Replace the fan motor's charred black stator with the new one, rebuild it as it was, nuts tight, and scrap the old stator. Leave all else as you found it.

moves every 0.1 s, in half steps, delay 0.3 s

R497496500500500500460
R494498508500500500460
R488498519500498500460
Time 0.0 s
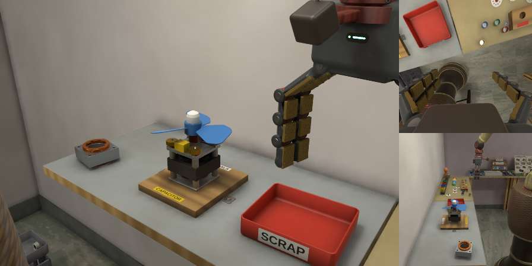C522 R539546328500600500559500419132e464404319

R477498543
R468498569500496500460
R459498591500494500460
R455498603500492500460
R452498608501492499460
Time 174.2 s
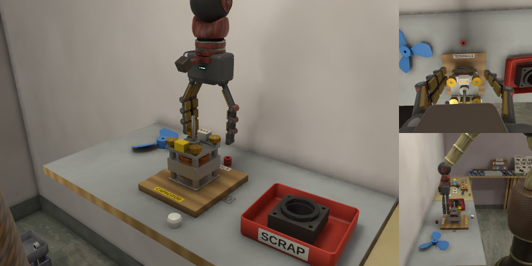C522 R508575439499600500577500436098e462431379

R427494410
R417494405
R421496410
R433498415
R460496429
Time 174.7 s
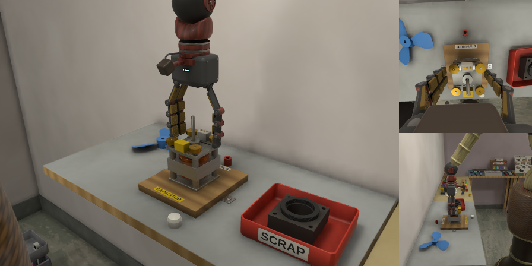C522 R497575430501600501576500436098e457426375

R505494463
R547500514
R568500560
R576500587
R581496589
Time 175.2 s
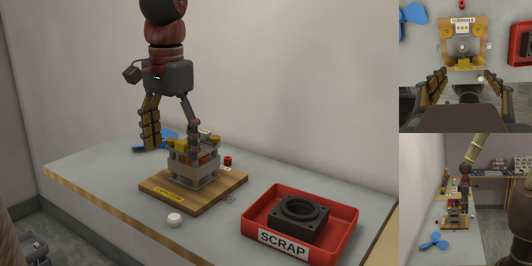C522 R488574415501600501576500436098e451418367

R581494586
R570494580
R537494561
R495492534
R453494483
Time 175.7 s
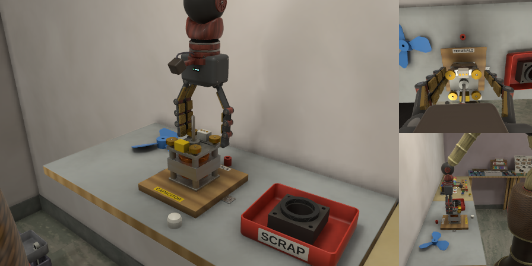C522 R505575436499600499577500436100e460428377

R434492439
R425494409
R413494398
R417494408
R432498416
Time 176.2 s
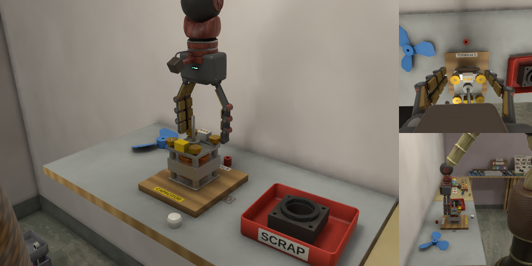C522 R501575435501600501577500436099e459429378

R462498432
R507498464
R547500514
R566500559
R576496587
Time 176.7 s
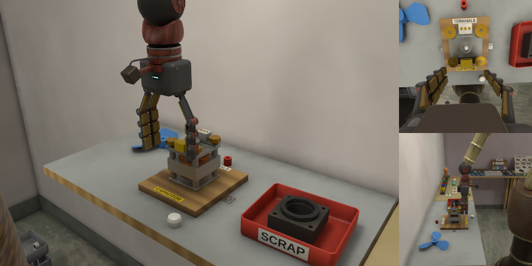C522 R486574415501600501576500436098e450418367

R582494590
R582494588
R570494580
R537494561
R495494534
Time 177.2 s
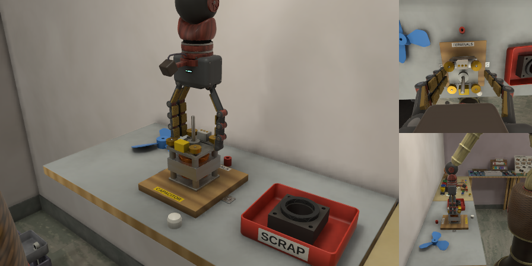C522 R501575431499600499577500436101e459426374

R451496482
R432494437
R427494410
R417494402
R421494410
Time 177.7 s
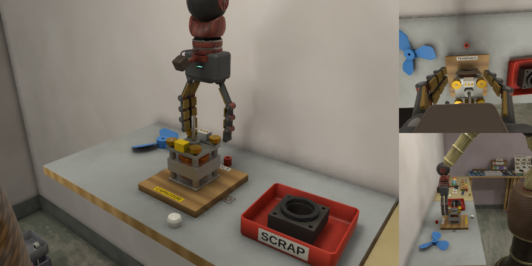C522 R504575439500600500576500435099e460431380

R432498416
R461496430
R505496461
R547498514
R568500560
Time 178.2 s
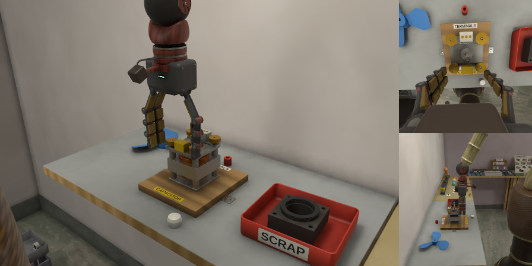C522 R486575417501600501577500436098e451420369

R578498589
R581496589
R581494586
R570494580
R537494561
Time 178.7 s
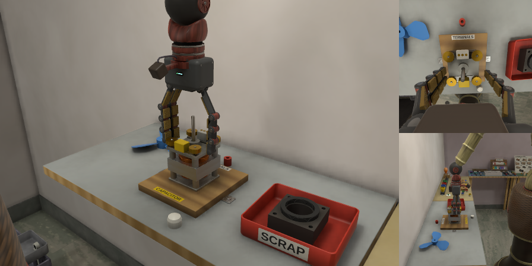C522 R498575427500600500577500436098e457424372

R495494534
R451496482
R434494439
R427494410
R417496402
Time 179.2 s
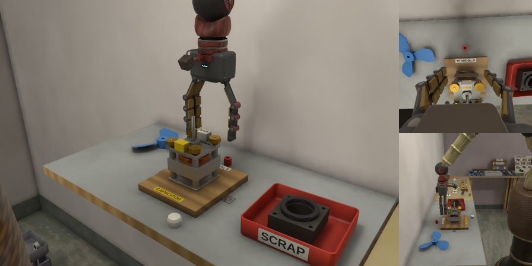C522 R507575442500600500576500435098e462432380

R420494408
R430498417
R446496441
R476496476
hold
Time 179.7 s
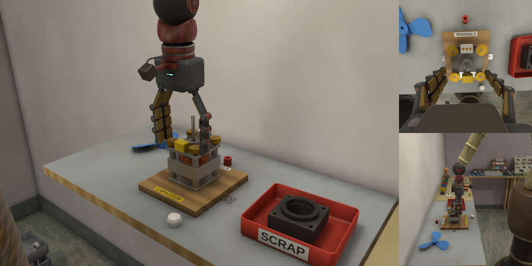C522 R490575421501600502577500436099e453422371

hold
hold
hold
hold
R496494496
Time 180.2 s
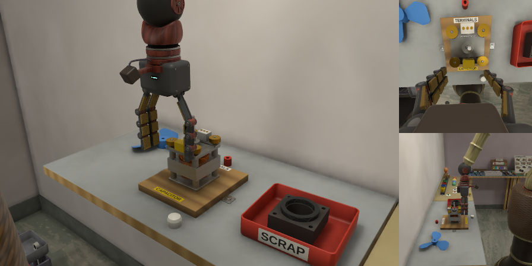C522 R485575417500600500576500435098e450419368

hold
hold
hold
R513496485
R529496482
R549496512
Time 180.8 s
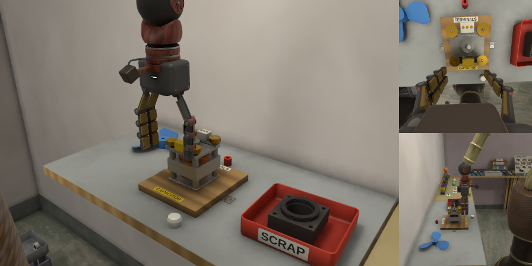C522 R485574416500600500576500435098e450419368

R562498557
R576496590
R586496595
R582496588
R570496580
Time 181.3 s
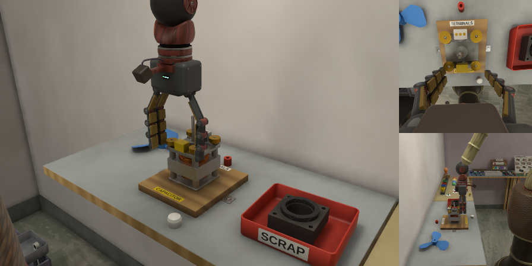C522 R491574419499600500577501436101e454421370

R535492560
R494492532
R451496482
R432494437
R427494410
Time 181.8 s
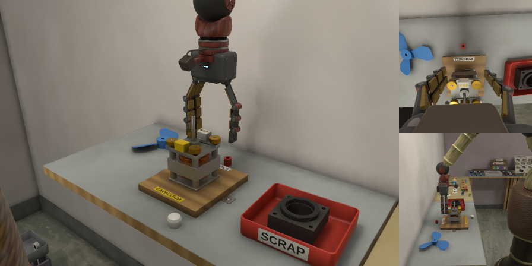C522 R509575440499600500576500436098e463432380

R414492402
R421494410
R433498415
R461500430
R506498462
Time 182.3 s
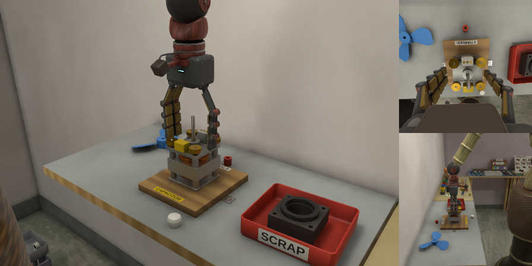C522 R494574427501600501576500435098e454423373

R549498515
R568498560
R575498589
R582496590
R581496586
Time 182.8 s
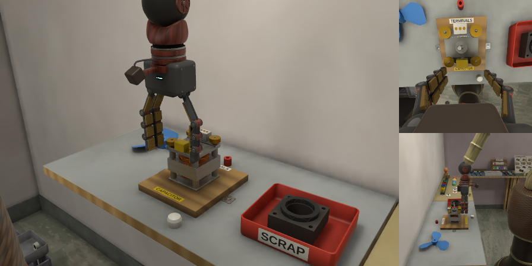C522 R489574415500600500576500436099e453419367

R570494580
R538492563
R498492534
R454494482
R432494437
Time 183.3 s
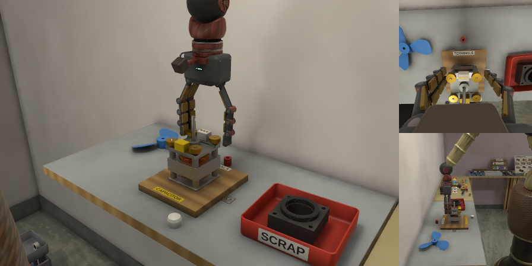C522 R506575437499600499577500436099e462431379

R425494411
R416494401
R420494408
R433498415
R462498434
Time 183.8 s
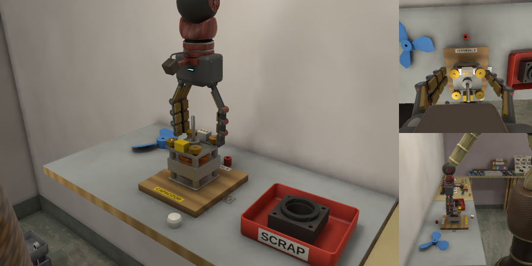C522 R499575432500600501577500436098e457426375

R507498464
R547498514
R566498559
R576498587
R585496591
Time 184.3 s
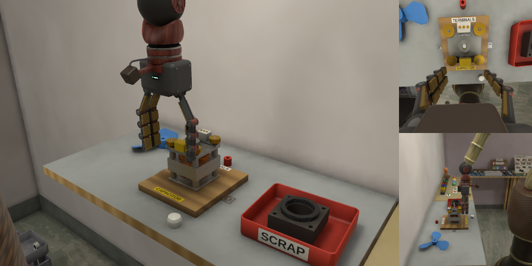C522 R487574415501600501576500435098e451418367

R581496586
R570494580
R537492561
R497492535
R454496482
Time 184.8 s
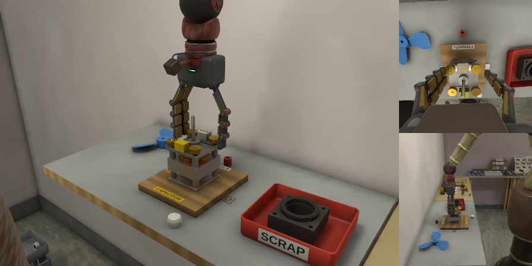C522 R503575433499600499577501436100e460429376

R432494437
R425494409
R413492401
R421492410
R435500416
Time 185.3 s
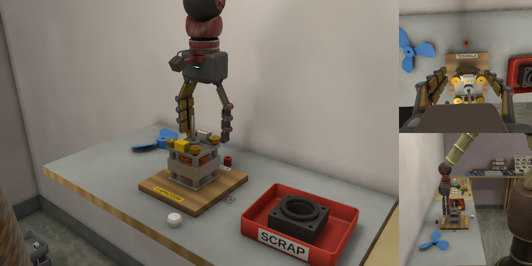C522 R503575437501600501577500436100e459429377

R461500433
R505498463
R547498517
R566500559
R576498587
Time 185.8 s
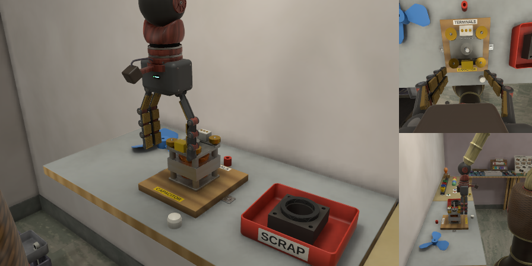C522 R485574416501600501577500436098e450418367

R594496607
R591498601
R571498581
R535492560
R510488550
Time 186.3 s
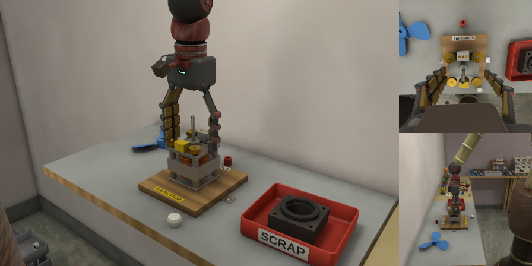C522 R499574429499600500577501437098e459426374

R460498485
R434496436
R424492407
R414492399
R418492410
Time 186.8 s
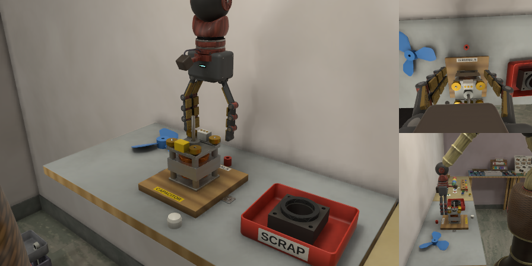C522 R505575441500600500577500436098e461431380

R433498420
R467500454
R514498498
R559498547
R577500576
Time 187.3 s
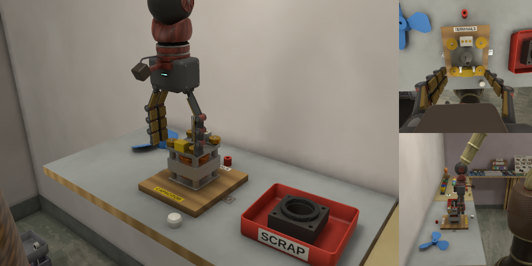C522 R488574419501600501576500436098e451420369

R580498592
R571496587
R542494564
R510494532
R474494486
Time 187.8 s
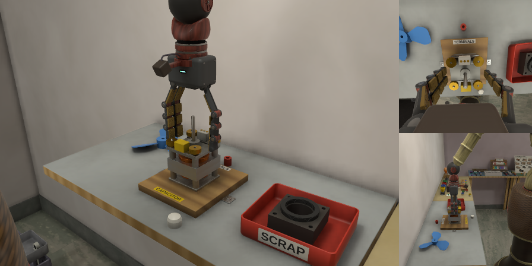C522 R499575431500600500576500435098e458426375

R453494448
R434494422
R426492418
R434494425
R445500431
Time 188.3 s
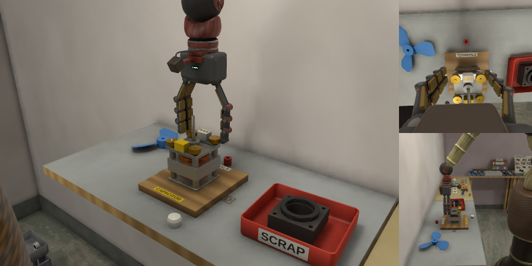C522 R502575436500600501577500436100e458428377

R459500443
R487498471
R508498490
hold
hold
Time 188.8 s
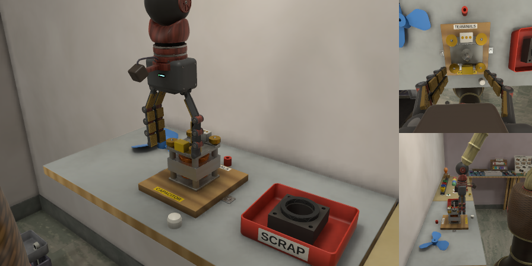C522 R487574418501600501577500436098e451419369

hold
hold
R503496500
R512496513
R539496543
